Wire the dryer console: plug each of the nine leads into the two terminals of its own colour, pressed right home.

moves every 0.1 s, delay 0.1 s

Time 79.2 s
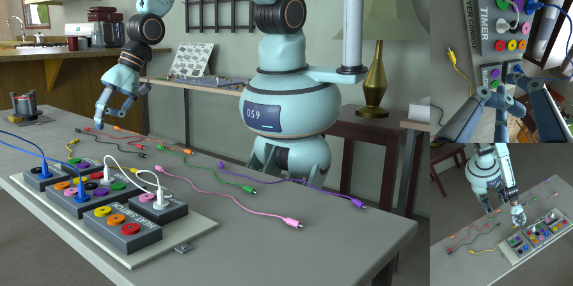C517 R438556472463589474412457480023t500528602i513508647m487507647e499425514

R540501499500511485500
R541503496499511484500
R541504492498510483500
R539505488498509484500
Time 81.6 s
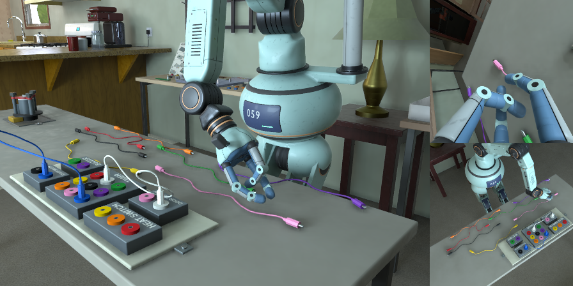C517 R527582422553565445455576546023t500528602i513508647m487507647e505459480

hold
hold
R508504490500498500500
R515508481
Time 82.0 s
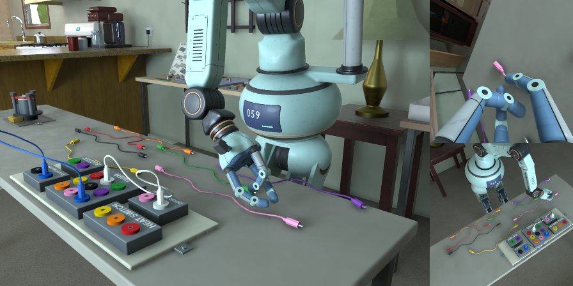C517 R527582421553564444456577547023t500528602i513508647m487507647e506460479

R516510482
R512509488
R507508494
R503507497
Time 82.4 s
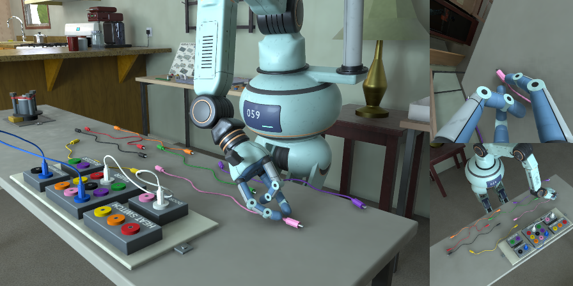C517 R534586415554564446455577546023t500528602i513508647m487507647e509464476

R500506499
R499505501
R499503502500499500500
R499502501i501503500m500502500
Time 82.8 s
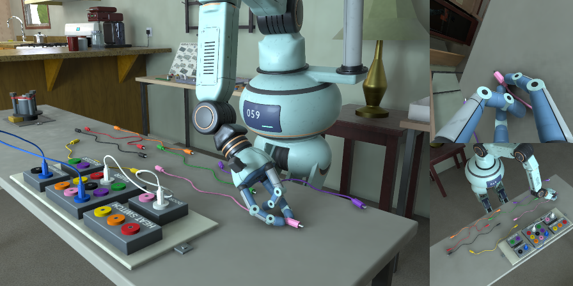C517 R534588414554564445455577545022t500528602i513505646m487506646e509466475

Ri501505501m499505501
Ri501507501m499507501
Ri501509502m499509502
Ri502511502m498510502
